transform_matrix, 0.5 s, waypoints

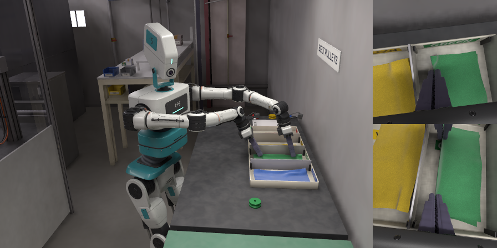R 529 187 30, 44 17 -88, 39 -92 2, 2. L 686 256 29, 30 2 -95, 39 -91 10, 2. Base. Camera 1093 -1391 844, -51 78 -36, 85 53 -5
right matrix: 0.810 0.389 0.439 0.529 0.352 -0.921 0.167 0.187 0.469 0.019 -0.883 0.030; gripper: 0.002
left matrix: 0.871 0.392 0.297 0.686 0.404 -0.915 0.022 0.256 0.280 0.101 -0.955 0.029; gripper: 0.002
base: 0.000 0.000 0.000

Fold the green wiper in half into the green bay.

right matrix: 0.807 0.397 0.438 0.528 0.359 -0.918 0.171 0.187 0.469 0.019 -0.883 0.030; gripper: 0.018
left matrix: 0.875 0.393 0.282 0.687 0.398 -0.916 0.042 0.255 0.275 0.075 -0.959 0.029; gripper: 0.018
